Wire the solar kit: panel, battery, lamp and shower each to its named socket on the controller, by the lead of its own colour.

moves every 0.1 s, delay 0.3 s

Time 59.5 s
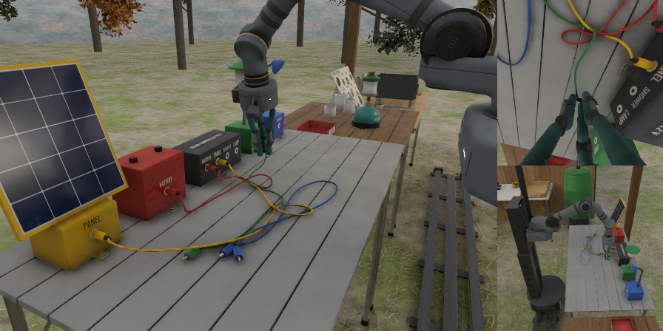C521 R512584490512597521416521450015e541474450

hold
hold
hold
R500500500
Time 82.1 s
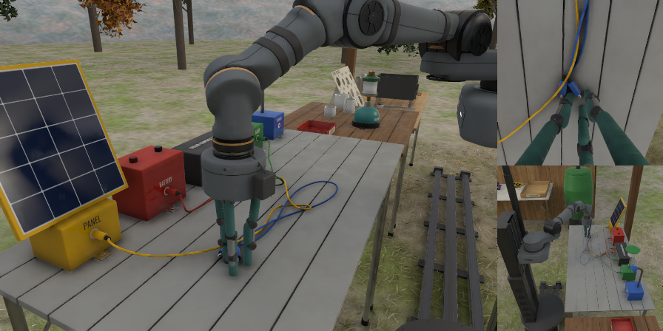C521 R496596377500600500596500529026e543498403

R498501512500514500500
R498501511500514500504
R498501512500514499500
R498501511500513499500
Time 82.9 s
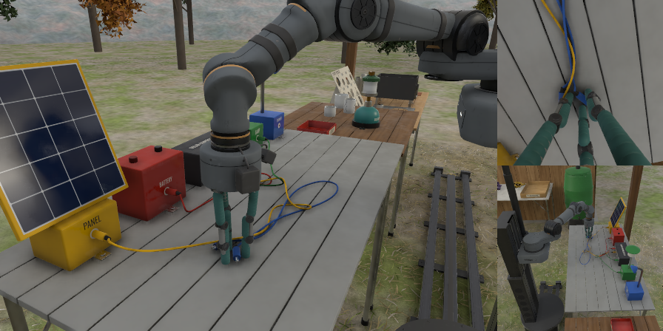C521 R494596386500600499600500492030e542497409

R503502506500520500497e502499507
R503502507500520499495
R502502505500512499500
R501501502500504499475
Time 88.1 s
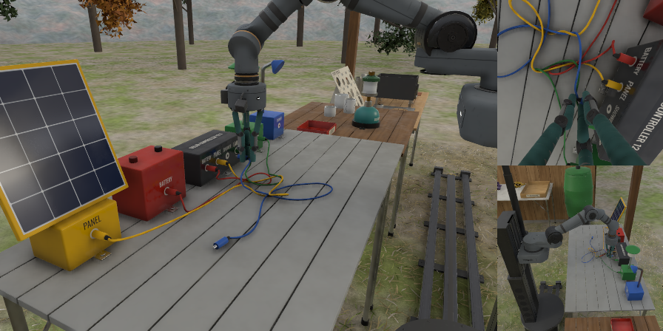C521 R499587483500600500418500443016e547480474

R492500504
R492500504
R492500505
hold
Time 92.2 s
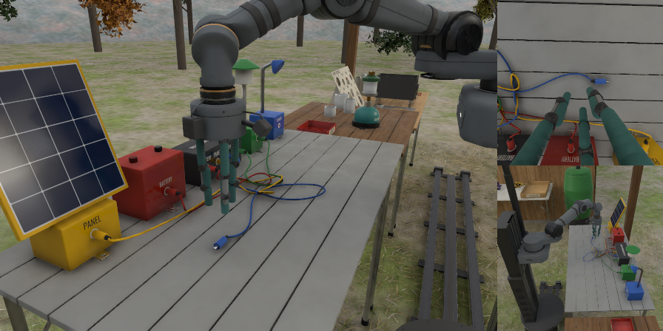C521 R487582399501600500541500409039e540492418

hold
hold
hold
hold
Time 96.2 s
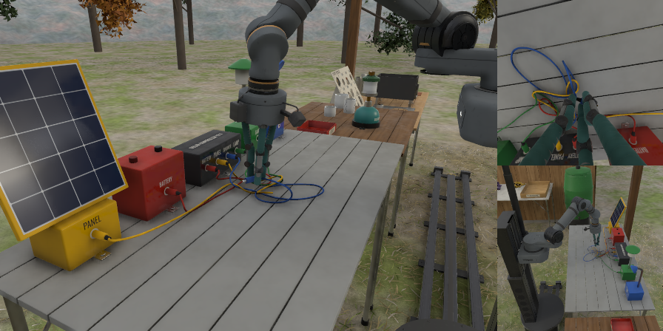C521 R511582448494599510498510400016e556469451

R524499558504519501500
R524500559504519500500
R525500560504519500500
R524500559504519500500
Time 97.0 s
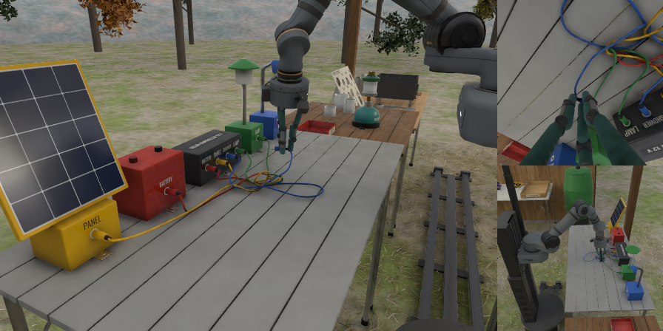C521 R531582497501598521445518418016e567464480

R519500544503514499500
R513500531503510499500
R506499516502505499500
hold
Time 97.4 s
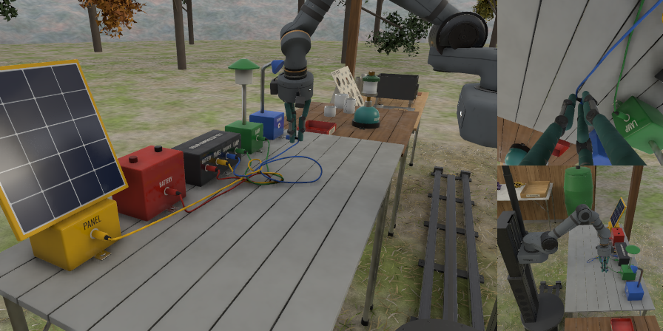C521 R542582523510597524424523439016e570466493

R500500500501500500500
hold
hold
hold
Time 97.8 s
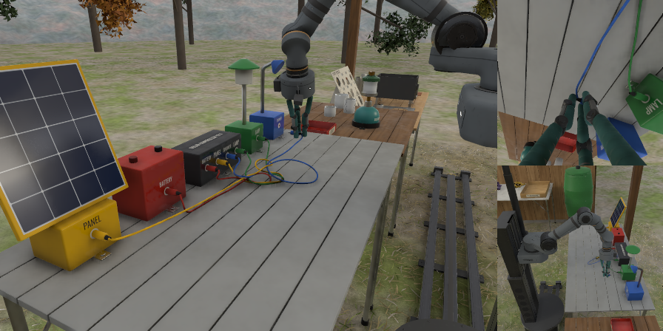C521 R543582527511596526421525444016e571467495

R505500511500501500500
R510500525501502500500
R516500539502503499500
R519500548503503499500
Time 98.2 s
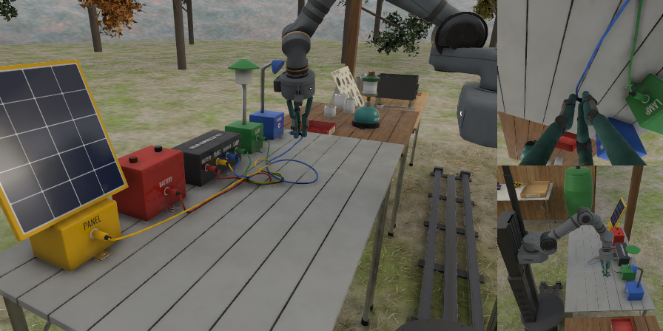C521 R544582529512596526421525444016e571467496

R516501550503503499500e512513527
R509501547503503499500
R499503536503502499500
R490504523502501500500
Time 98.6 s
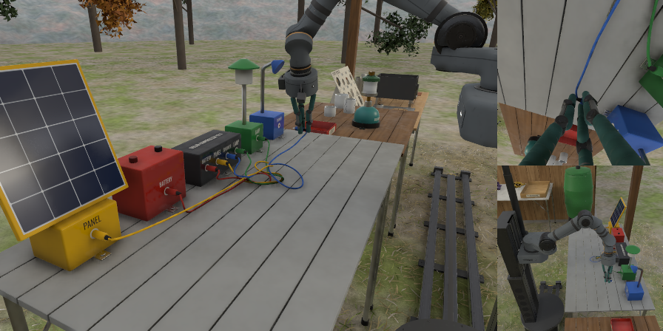C521 R550582546514595528419527448016e576471507

R491502511
hold
hold
hold
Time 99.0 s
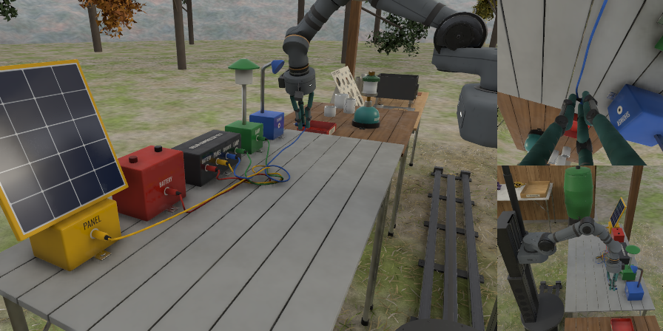C521 R549584560516594530418529451016e575477512

hold
hold
hold
hold
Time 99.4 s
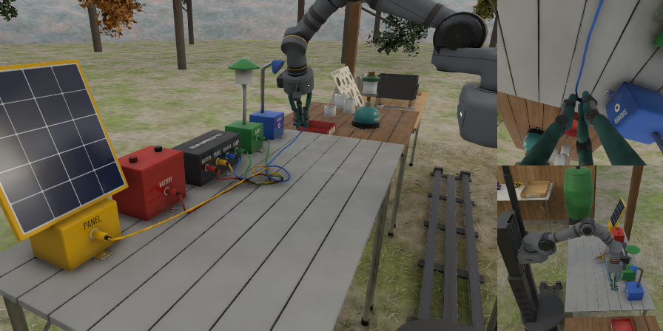C521 R549584560516594530418529451016e575476512

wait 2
R491505507500499499500
R484510514500498499500
R482510514500498500500
R485506511501498501500
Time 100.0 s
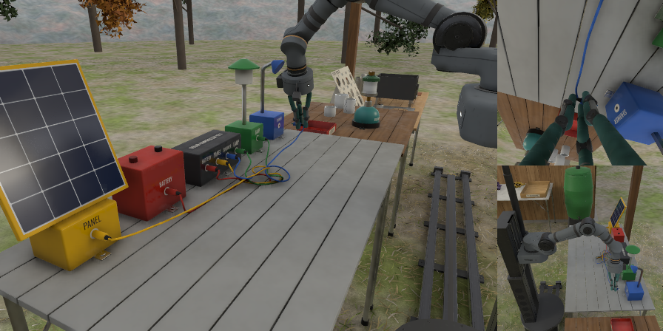C521 R547585562516594530418530450016e573478513

R488502508
R490500507
R490500506
R492500505
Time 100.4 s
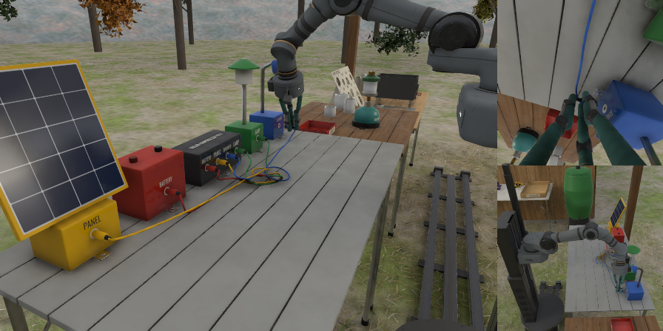C521 R541587566515594531419530449016e569486514

R492499504
R492499504
R492499503
hold
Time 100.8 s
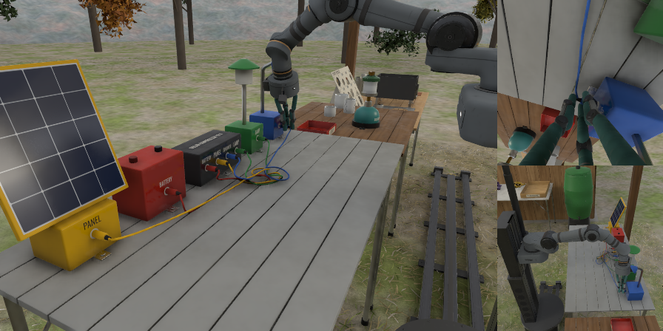C521 R538587568516594530419530449015e567489515

hold
hold
R492499504
R490499505
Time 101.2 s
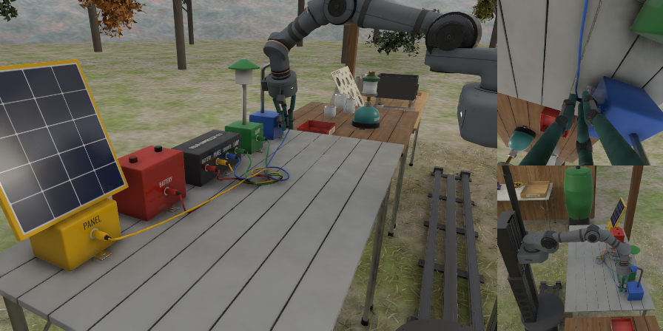C521 R537587568516594530419530449015e566491515

R491499504
hold
hold
R492499504
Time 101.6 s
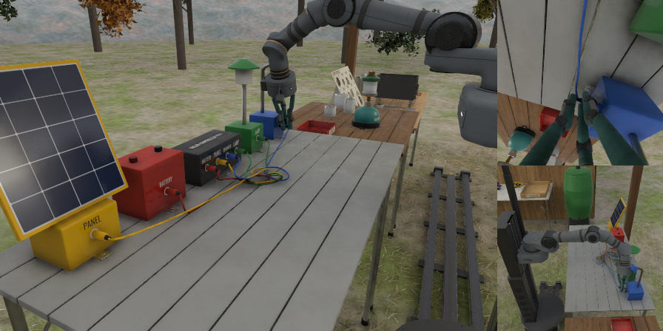C521 R537587568517594529419530449015e566492515

R497499502
R501500500
R502499499501499501500
hold
hold
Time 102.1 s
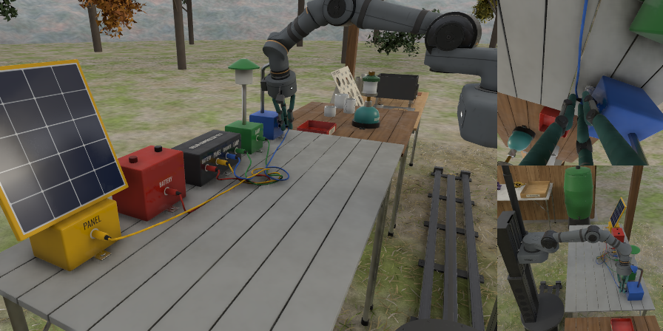C521 R537587568515594531419530449015e567490515

R502499498500500500511
hold
hold
hold
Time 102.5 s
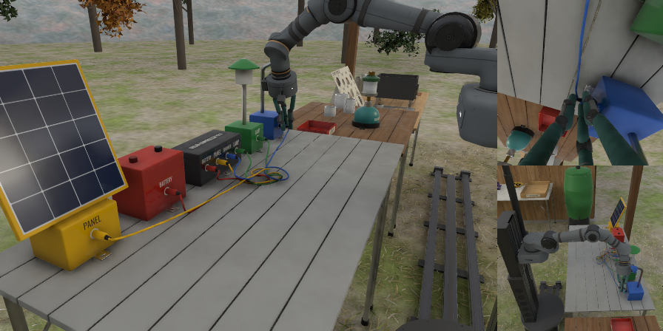C521 R537587568515594531420530449020e567489514

R501499499
R506491494
R514481488499500500500
R528474482498500501500
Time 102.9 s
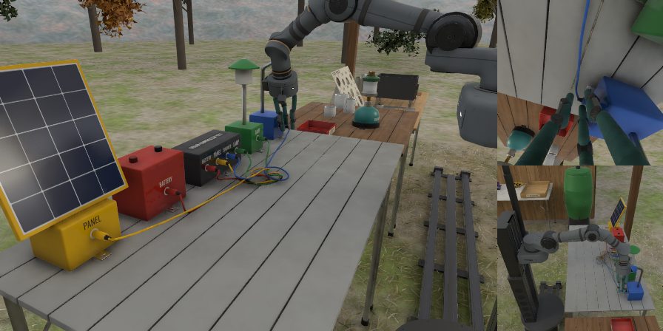C521 R538586568515594531420530448027e567488514

R540471477496501502500
R546468476490501504500
R546467477486500506540
R537473482486500505540
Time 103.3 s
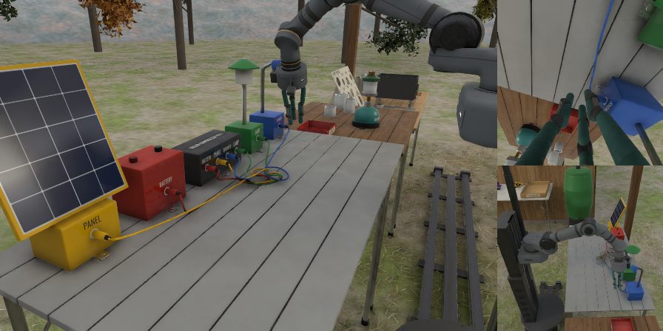C521 R551575559512595527419525447027e577472512

R525480487489500504540
R512490493493500502536
hold
hold
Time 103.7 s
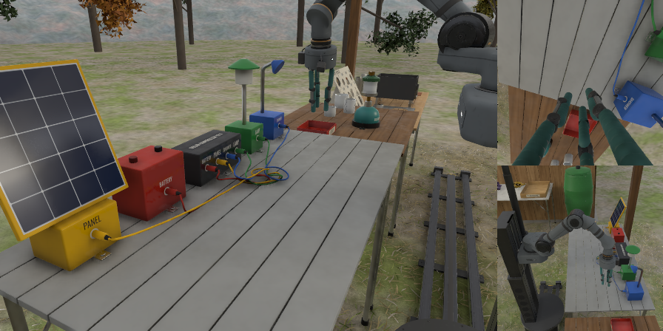C521 R565564552504599511418510444047e596457512

R500501500
hold
hold
hold
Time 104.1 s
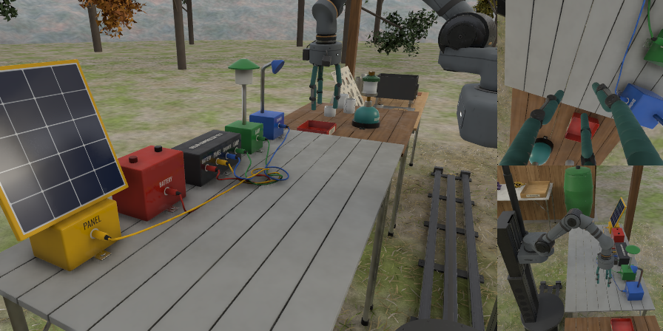C521 R566564552505599510418509444070e597456512

hold
hold
hold
hold
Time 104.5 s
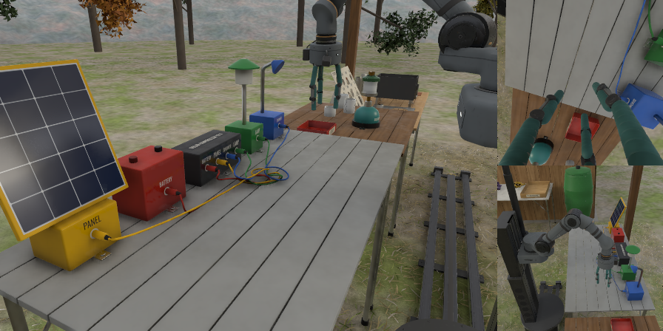C521 R566564552505599509418509444070e597456512

hold
hold
hold
hold
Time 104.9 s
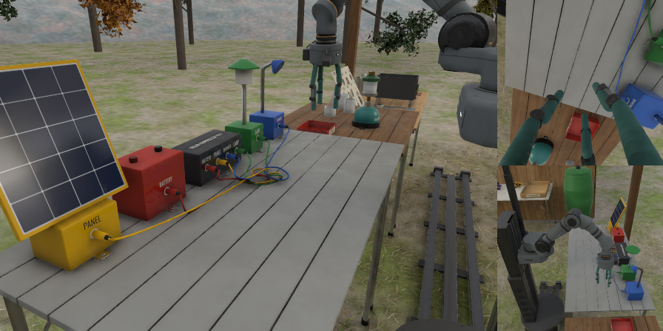C521 R566564552505599510418509444070e597456512

done
